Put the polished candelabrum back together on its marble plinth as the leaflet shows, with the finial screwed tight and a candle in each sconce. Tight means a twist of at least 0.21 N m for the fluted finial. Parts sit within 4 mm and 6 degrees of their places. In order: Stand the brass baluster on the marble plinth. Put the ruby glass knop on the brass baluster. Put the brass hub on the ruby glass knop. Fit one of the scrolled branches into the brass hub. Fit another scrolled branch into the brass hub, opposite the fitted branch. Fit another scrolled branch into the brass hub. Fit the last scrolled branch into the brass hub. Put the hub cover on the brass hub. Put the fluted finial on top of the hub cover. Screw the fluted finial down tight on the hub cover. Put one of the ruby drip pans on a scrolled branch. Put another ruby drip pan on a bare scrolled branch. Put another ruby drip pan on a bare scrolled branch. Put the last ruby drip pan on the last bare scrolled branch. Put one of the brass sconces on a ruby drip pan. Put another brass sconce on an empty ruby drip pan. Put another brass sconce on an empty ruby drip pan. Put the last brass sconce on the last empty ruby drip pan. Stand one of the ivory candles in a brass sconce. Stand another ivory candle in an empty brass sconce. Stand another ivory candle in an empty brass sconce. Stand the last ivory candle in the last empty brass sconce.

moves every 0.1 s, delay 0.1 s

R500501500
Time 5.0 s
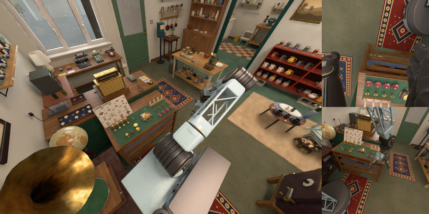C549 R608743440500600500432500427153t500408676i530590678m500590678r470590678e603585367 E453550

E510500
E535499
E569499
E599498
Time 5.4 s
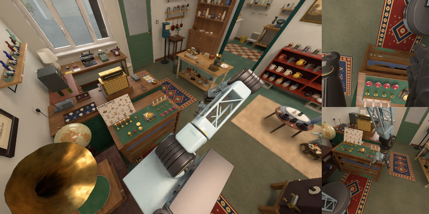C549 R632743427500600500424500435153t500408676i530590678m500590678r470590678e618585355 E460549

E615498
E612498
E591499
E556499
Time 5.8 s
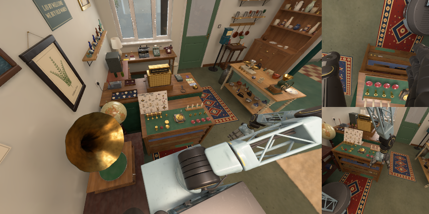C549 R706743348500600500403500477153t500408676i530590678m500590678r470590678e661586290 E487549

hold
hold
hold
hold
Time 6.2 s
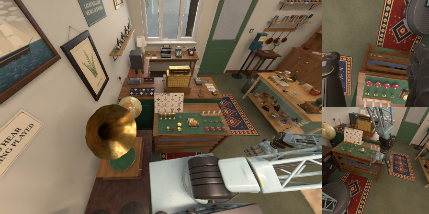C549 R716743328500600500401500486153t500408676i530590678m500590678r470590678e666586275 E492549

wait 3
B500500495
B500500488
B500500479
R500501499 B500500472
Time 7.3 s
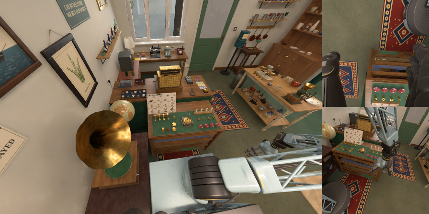C549 R716743328500600500401500486153t500408676i530590678m500590678r470590678e666586272 E492549

R500501499 B500500438
B500500433
B500500429
B500500425
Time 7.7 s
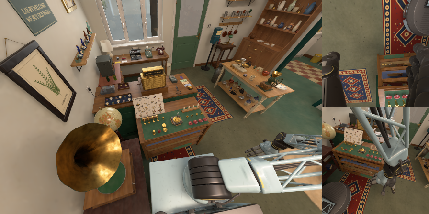C549 R716743327500600500401500486153t500408676i530590678m500590678r470590678e667586271 E492549

B500500422
R500500499 B500500421
B500500420
B500500420
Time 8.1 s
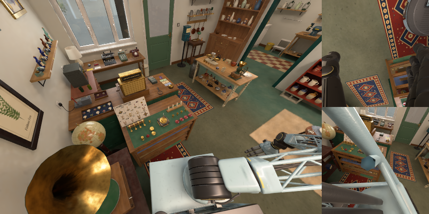C549 R716743327500600500401500486153t500408676i530590678m500590678r470590678e667586270 E492549

B500500421
B500500422
B501499424
B501499428
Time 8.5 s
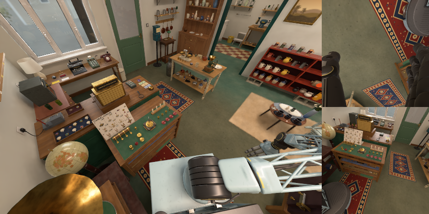C549 R716743327500600500401500486153t500408676i530590678m500590678r470590678e667586271 E492549

B500499433
B499499439
B500499444
R499501501 B500499450
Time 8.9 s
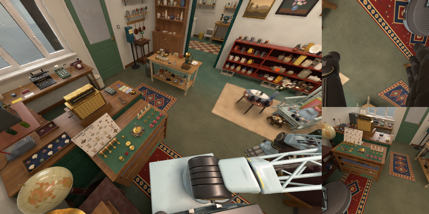C549 R716743327500600500401500486153t500408676i530590678m500590678r470590678e666586272 E492549

B500499457
B499499464
R500501501 B499499471
B500499479
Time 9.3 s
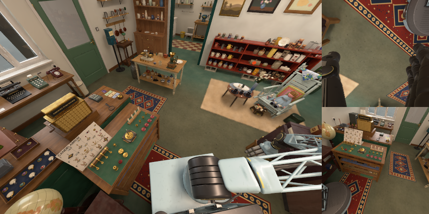C549 R716743328500600500401500486153t500408676i530590678m500590678r470590678e666586273 E492549

B500499488
R499502502 B501499496
B508499500
R500501500 B520499501
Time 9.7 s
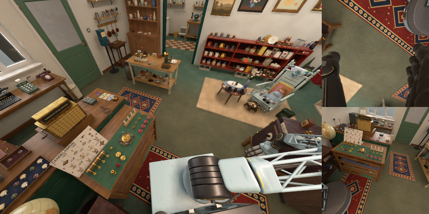C549 R716743328500600500401500486153t500408676i530590678m500590678r470590678e666586275 E492549

B533499505
B544500509
B554500509
B560500507
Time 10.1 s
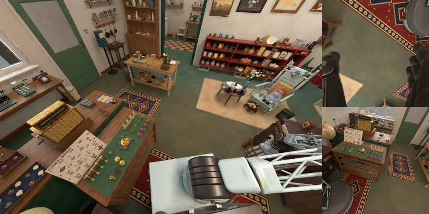C549 R716743328500600500401500486153t500408676i530590678m500590678r470590678e666586278 E492549

R500501500 B564500506
B565501507
B564501506
B560501505
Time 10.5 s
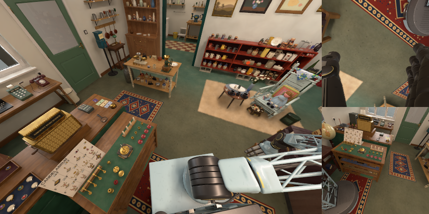C549 R716743328500600500401500486153t500408676i530590678m500590678r470590678e666586278 E492549

B553501503
B543501503
B531501502
B518501502
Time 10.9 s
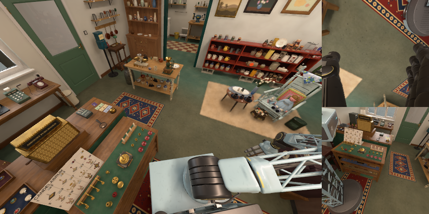C549 R716743328500600500401500486153t500408676i530590678m500590678r470590678e666586275 E492549

B507501502
B501501506
B499501515
B499501526
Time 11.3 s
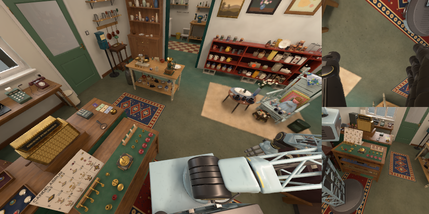C549 R716743328500600500401500486153t500408676i530590678m500590678r470590678e666586276 E492549

R499501503 B500501536
B500501545
R499501501 B500501554
B500501561
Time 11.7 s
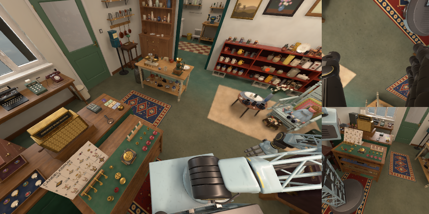C549 R716743328500600500401500486153t500408676i530590678m500590678r470590678e665586277 E492549

R499500501 B500501567
R499500501 B500501572
B500501576
B500501577
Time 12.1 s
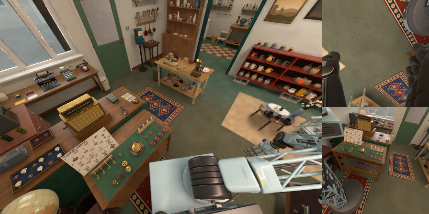C549 R715743329500600500401500486153t500408676i530590678m500590678r470590678e665586278 E492549

B500501577
R500501500 B500501576
B499501573
B499501569
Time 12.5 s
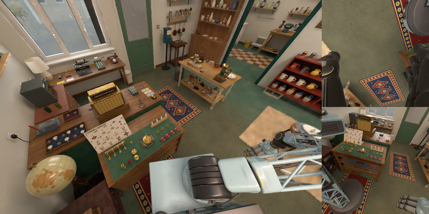C549 R716743329500600500401500486153t500408676i530590678m500590678r470590678e665586278 E492549

B500501564
B500501557
B500501548
R500501498 B500501540
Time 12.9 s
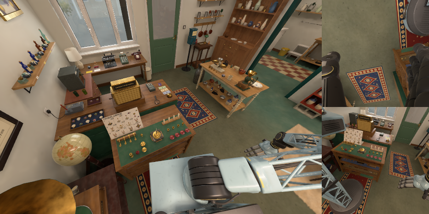C549 R716743328500600500401500486153t500408676i530590678m500590678r470590678e666586277 E492549

B500501531
B499501521
B499501510
R501501498
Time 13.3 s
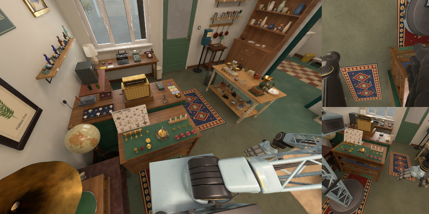C549 R716743328500600500401500486153t500408676i530590678m500590678r470590678e666585275 E492549

hold
hold
B500500500
hold
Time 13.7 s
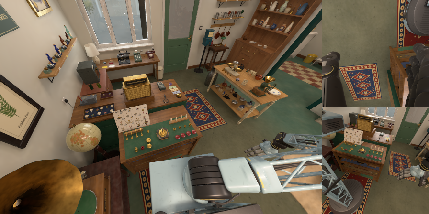C549 R716743328500600500401500486153t500408676i530590678m500590678r470590678e666586275 E492549

hold
hold
R500500500e497498498
Re497499498
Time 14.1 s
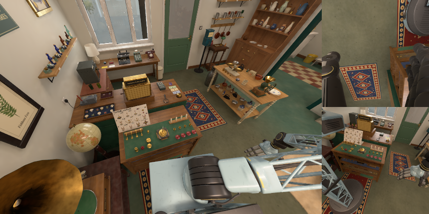C549 R716743328500600500401500486153t500408676i530590678m500590678r470590678e666585274 E492549

Re497499497
Re497499497
Re496500497
Re496500497
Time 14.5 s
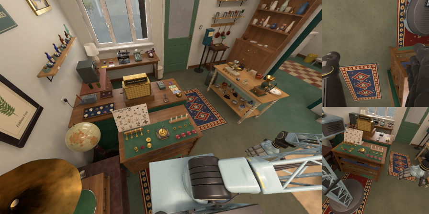C549 R716739328500600500401500486153t500408676i530590678m500590678r470590678e665582274 E492549

Re496500496
Re495501496
Re494502496
Re494502495
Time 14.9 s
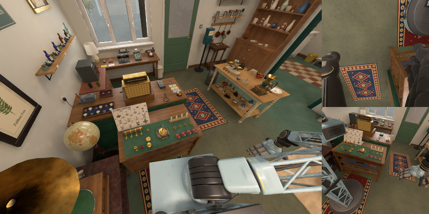C549 R716733328500600500401500486153t500408676i530590678m500590678r470590678e663578273 E492549

Re494502495
Re494503495
R500500500e493504495
Re493504495
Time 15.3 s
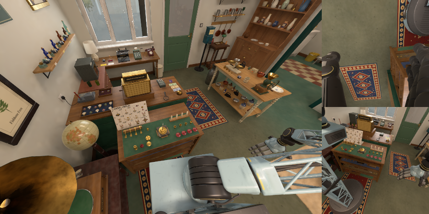C549 R716726328500600500401500486153t500408676i530590678m500590678r470590678e661573271 E492549

Re493505495
Re492505495
Re492506495
Re492506495
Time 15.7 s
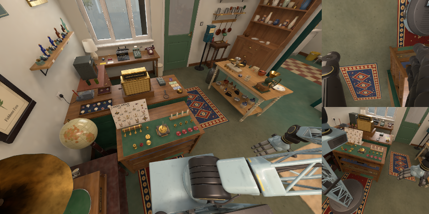C549 R716717328500600500401500486153t500408676i530590678m500590678r470590678e658568269 E492549

Re492506495
Re492507495
Re491507496
Re491507496
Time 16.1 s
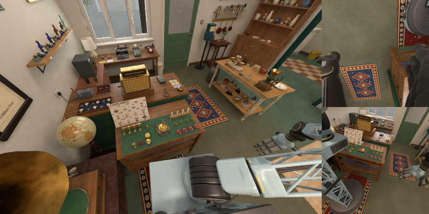C549 R716708328500600500401500486153t500408676i530590678m500590678r470590678e655562268 E492549

Re491508495
Re491508495
Re491509496
Re491508496
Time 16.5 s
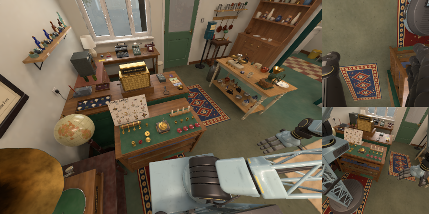C549 R716699328500600500401500486153t500408676i530590678m500590678r470590678e652557266 E492549

Re491508496
Re491509496
Re491509496
Re491509497
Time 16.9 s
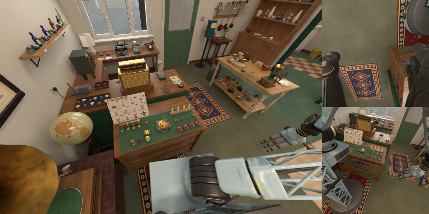C549 R716690328500600500401500486153t500408676i530590678m500590678r470590678e648553264 E492549

Re491509497
Re491510497
Re491510497
Re491510497
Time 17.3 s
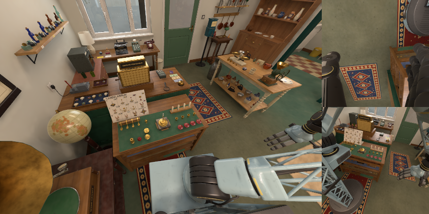C549 R716681328500600500401500486153t500408676i530590678m500590678r470590678e645548263 E492549

Re491510498
Re491511498
Re491511497
Re491511498
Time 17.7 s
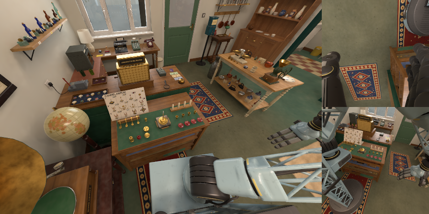C549 R716672328500600500401500486153t500408676i530590678m500590678r470590678e642544262 E492549

R499502500e491511498
Re491512498
Re491512498
Re492511499
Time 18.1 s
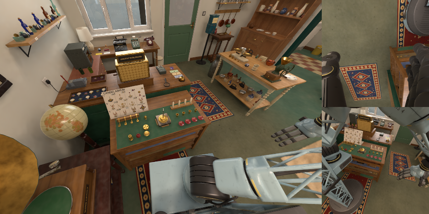C549 R716664328500600500401500486153t500408676i530590678m500590678r470590678e638541262 E492549

Re493510499
Re494509499
Re494508499
Re495507499
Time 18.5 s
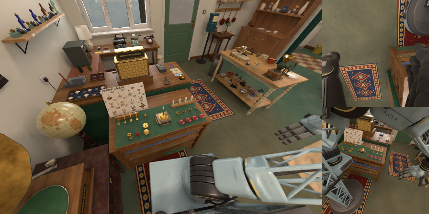C549 R716657328500600500401500486153t500408676i530590678m500590678r470590678e636538261 E492549

Re496506500
Re496505500
Re496505500
hold
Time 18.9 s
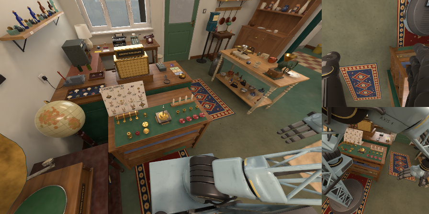C549 R716653328500600500401500486153t500408676i530590678m500590678r470590678e634537261 E492549

Re497503500
hold
R500502500
hold
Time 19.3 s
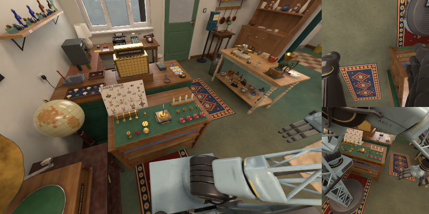C549 R716651328500600500401500486153t500408676i530590678m500590678r470590678e634537261 E492549

hold
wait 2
Ri500506497r500506497
Ri500517492r500517492
Ri500522488r500522488
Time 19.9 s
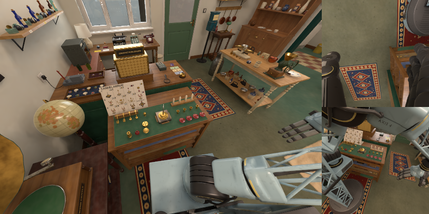C549 R716651328500600500401500486153t500408676i530597675m500590678r470597675e634537261 E492549

Ri500522487r500522487
Ri500517488r500517488
Ri500512490r500512490
hold
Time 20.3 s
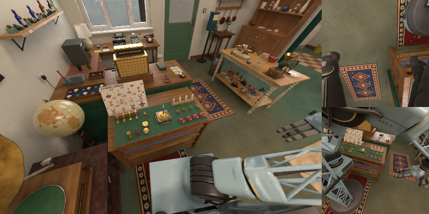C549 R716651328500600500401500486153t500407676i530620661m500590678r470620661e634537261 E492549

Ri500505496r500505496
R498501501t500502500m500499500
R491501505t500505500m500495500e491494508
R481501512t500508500m500492500e485487515
R466502522t500510500m500490500e480483517
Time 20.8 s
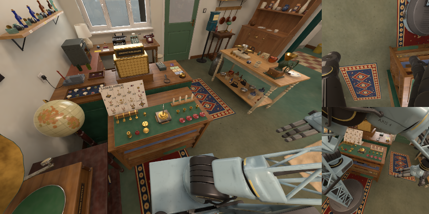C549 R713651330500600500401500486152t500411676i530622659m500586679r470622659e631534264 E492549

R454502529t500510499m500490499e477481516
R447503532t500509499m500490499e476481515
R445502534t500507500m500490500e477482515
R444502535t500506500m500490500e478484516
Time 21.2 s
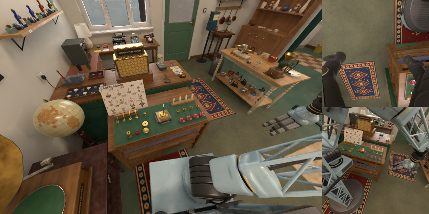C549 R694651342501600500401501486127t500423676i530623659m500573678r470623659e621526271 E492549

R445502535500501501500t500507500m500489500e478486516
R445502536t500507500m500489500e479488517
R444502535t500508500m500489500e480489517
R444502535t500508500m500489500e481490517
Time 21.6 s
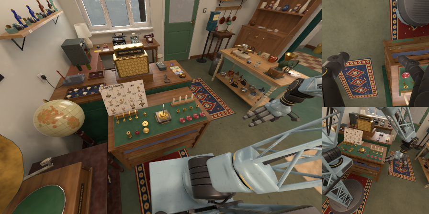C549 R670652357501600500401500487106t500430676i530623659m500560678r470623659e613521279 E492549

R444502534t500509500m500489500e482491517
R443503532t500509500m500489500e481492516
R442503530t500509499m500489500e481493516
R440503527t500509499m500488500e480493515
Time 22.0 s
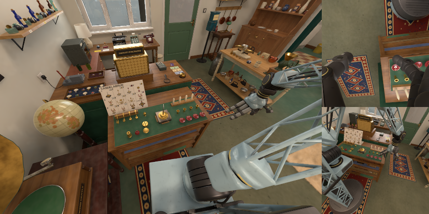C549 R646653371501600500401500487083t500440676i530623659m500546678r470623659e605518286 E492549

R440503526t500509500m500488500e480493514
R439504522500501501500t500509500m500495500e480493514
R438504520t500510500m500495500e479493513
R437504517t500511500m500496500e479494511
